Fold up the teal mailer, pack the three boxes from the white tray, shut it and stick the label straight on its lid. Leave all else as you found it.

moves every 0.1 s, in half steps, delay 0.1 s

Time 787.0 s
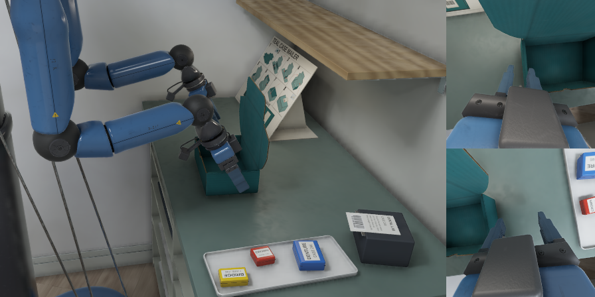C527 R521663513547588511522500403071e418618478 L503656599547588499490504401030e397618584

R524516407494494521500 L496478553504530514500
R524516407494496521500 L497480551504530516500
R525516405492496520500 L497482545504530516500
R525516405492494520500 L498482541504530514500
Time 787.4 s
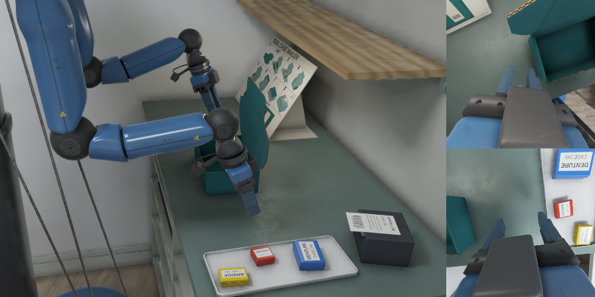C527 R526666493532595509527500404071e427618480 L502651610536593491466504406030e407617588

R524516409494494521500 L498486535504530514500
R523516413494494521500 L497488529502528513500
R519512424494496521500 L499494516502516507500
R516508442494496519500 L499498504501506502500
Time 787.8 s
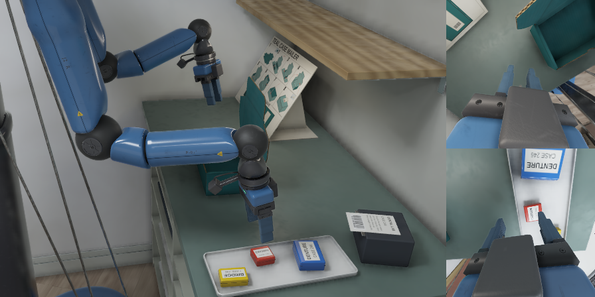C527 R531670473515599506532500405071e441616478 L501648617524596487447502415030e416615594

R508504469495496511500
R501500490
hold
hold
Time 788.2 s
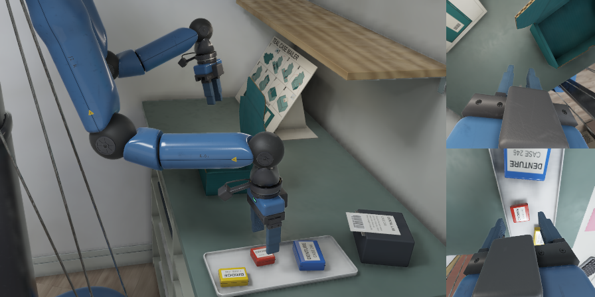C527 R533671467508600503534500406071e449614476 L501648617523596487446502416030e417614594

L499500502
hold
hold
R498500501
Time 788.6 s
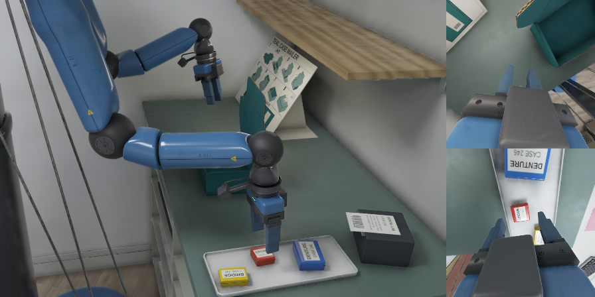C527 R533671467509600503533500406071e449614476 L501648617524596487446502416030e417614594

R498500501
hold
hold
R500518500500502500500
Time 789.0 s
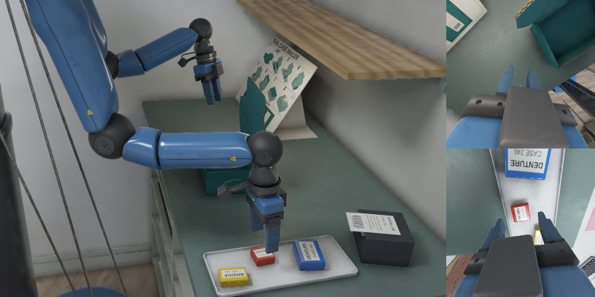C527 R533671467509600503533500406071e448614476 L501648617524596487446502416030e417614594

R498536499
R498540499
R500536500500500500469
R500530500
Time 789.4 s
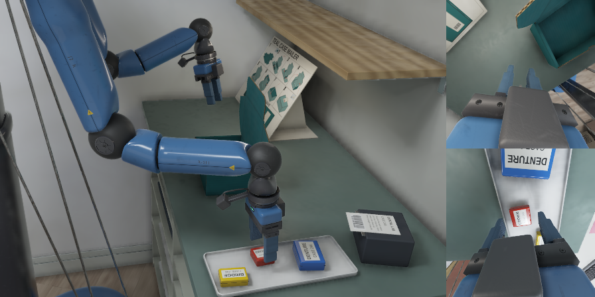C527 R532678467508600503533500405071e448614476 L501648617524596487446502416030e417614594

R499522502
hold
R500502500
hold
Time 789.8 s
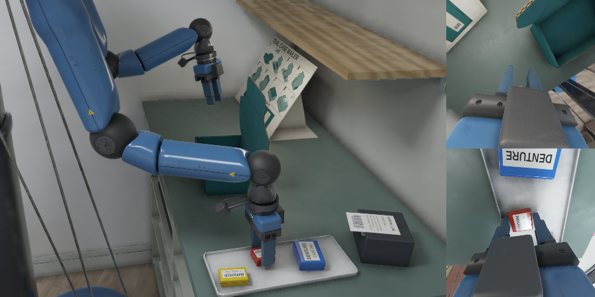C527 R533682467508600503533500405045e449614476 L501648617524596487446502416030e417614594

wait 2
R498500499500500500495
hold
R500500500
hold
R500484500
R500454500
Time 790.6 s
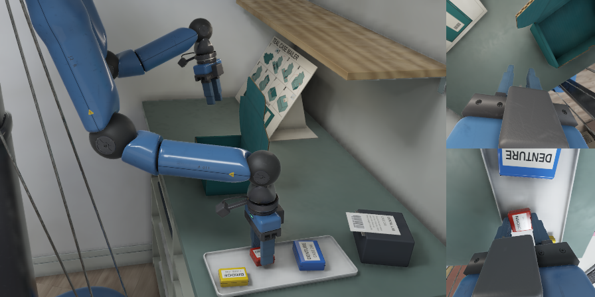C527 R532682467508600503533500405044e449614476 L501648617524596487446502416030e417614594

R494432513500502500500
R484428537
R474442563500504500500
R464464583
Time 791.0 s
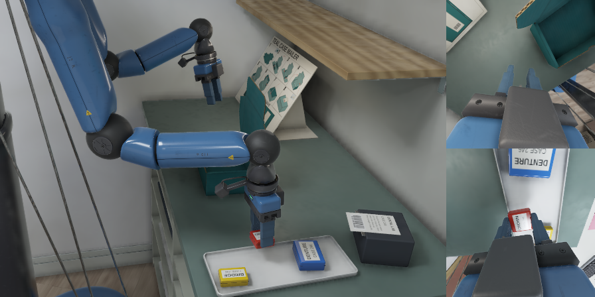C527 R531669471509600503532500405044e446614477 L501648617523596487446502416030e417614594

R461480593502504501500
R460486595502504501500
R460486596501504502500
R462486595502504501500
